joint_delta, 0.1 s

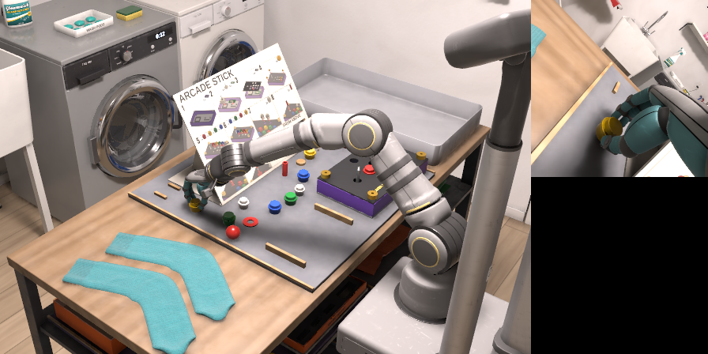R joints 9 42 27 82 -64 27 61, 656 82 39, 12 -1 -99, 99 -9 12, 24, tips 13 22 104, 18 58 105, 3 59 105. Torso joints 500. Base. Camera -305 1063 1023, 50 -66 -55, -79 -61 1

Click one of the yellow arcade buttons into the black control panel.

R492506490501490493514485t500503500i499497499m500498500 B500500500
